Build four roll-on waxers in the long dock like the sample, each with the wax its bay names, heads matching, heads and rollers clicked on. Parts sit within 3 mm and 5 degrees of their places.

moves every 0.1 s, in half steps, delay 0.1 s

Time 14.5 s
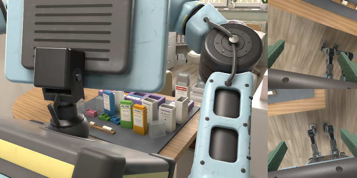C521 R491549412500600499588500453110e537530362 L409567464499600499588500453110e361528407

hold
R500496500 L500496500
R500486498e498486496 L500486498e498492502
R498472498e495470494 L500472498e496480502
R498460498e495460492 L498462500e496468500
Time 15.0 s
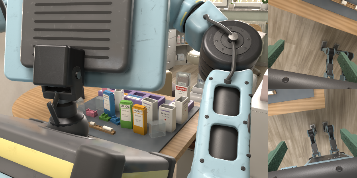C521 R491547412500600499588500453110e537529362 L409564464499600500588500453110e361527407

R500454498e491456493 L498454500e500462500
R500446500502500500500e485454491 L500444500500500500500e504458498
R500450500e487456493 L502450498e504460498
R500458500e491458495 L502458498e500462498
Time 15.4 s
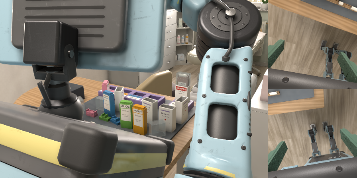C521 R491534412500600500588500453110e534517359 L409552463500600500588500453110e361516407

R500460500e493460495 L500460500e500462498
R500460500e491458495 L500458502502500500500e500460496
R500458500e491458495 L500458500e500460496
R500458500e491458495 L500458500e500460498
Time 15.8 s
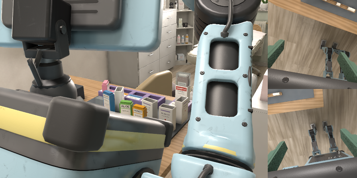C521 R491525412500600500588500453110e532508358 L409542463500600501588501453110e361508407

R500460500e493460495 L500460500e502460498
R500462500e493460495 L500462500e502460498
R500462500e493460495 L500462500e502460498
R500460500e492460497 L500460500e502460498
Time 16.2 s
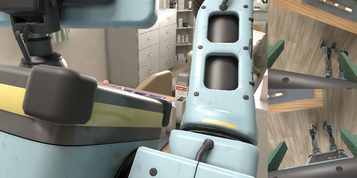C521 R491516412500600500588500453110e531499357 L409533463500600501588501453110e362499406

R500462500e492462497 L500462500e502460498
R500466502e494464497 L500468502e502462500
R502478504e500468498 L500478502498500500500e500464502
R502492504498500500500e504480500 L502492504e498476504
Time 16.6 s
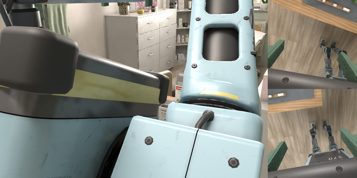C521 R491509412500600500588500453110e530491356 L409526463499600500588501453110e362490406

R502502504 L502502504
hold
hold
hold
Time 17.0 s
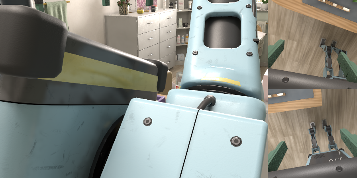C521 R492510413500600499588500453110e530490356 L409527464499600499588500453110e362489407

hold
B500501498
B499504491
B499509480
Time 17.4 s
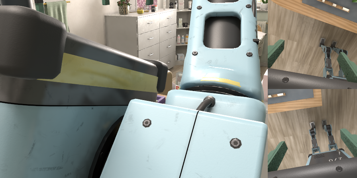C521 R492510412500600499588500452110e530490356 L410527464499600500588500453110e362489407

B498514470
B497519461
B497523452
L498500500 B497527444
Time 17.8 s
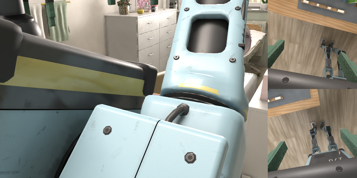C521 R496509409500600499581500442110e527490349 L420526471499600500582500442110e366489420

B497530437
B496532432
B496534427
B497536424
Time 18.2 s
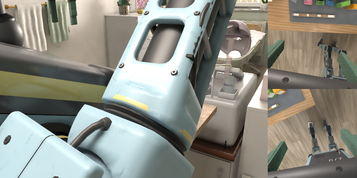C521 R501509403500600500568500426110e519490337 L440527479499600500568500427110e377489440

B497537422
B496537422
B496536423
B497535425
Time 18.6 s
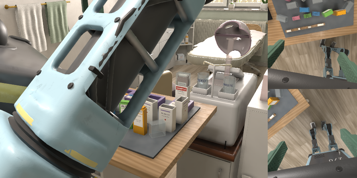C521 R506509396500600500551500414110e511490329 L462527483499600500551500414110e390489456

B497533429
B497531434
B497528440
B497525447
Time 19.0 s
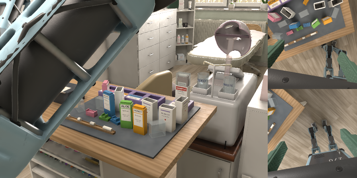C521 R509509388500600500531500405110e499490321 L485527482499600500532500405110e409489472

B497521455
B497517464
B498512473
B499508483
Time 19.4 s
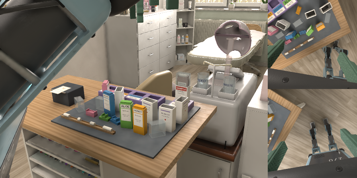C521 R510509383500600500519500402110e491490318 L498527479499600500519500402110e423489479

hold
hold
hold
hold
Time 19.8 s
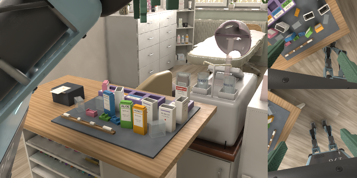C521 R510509382500600500517500401110e489490317 L500527479499600500517500401110e426489481

R500500500
hold
hold
hold
L504514504500492500462
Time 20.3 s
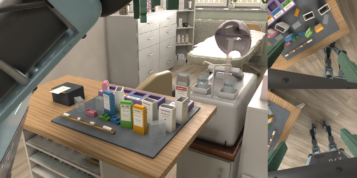C521 R510509382500600500517500401110e489490317 L500527479500600500517500401110e426489481

L509534509500480500500
L516560519500464500500
L520580524500452500500
L523590528500448500500
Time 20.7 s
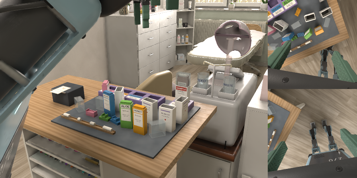C521 R510509382500600500517500401110e489490317 L502534481499600500532501405077e426491482

L525592528500448500500
L520596520500456500500
L513598515500468498500
L507598509500482498500
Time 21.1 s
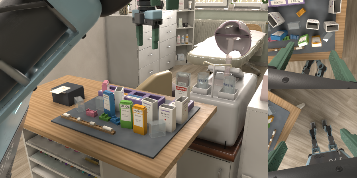C521 R510509382500600500517500401110e489490317 L507555486499600500565501424072e431496485

L502600504
L502600500
L500600500
L500596500
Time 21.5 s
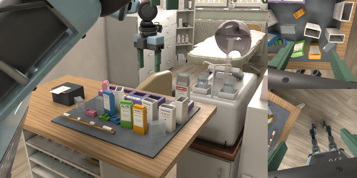C521 R510509382500600500517500401110e489490317 L508579487499600500571501429072e435505489

L500590500
L500568500
L500542500
L500518500
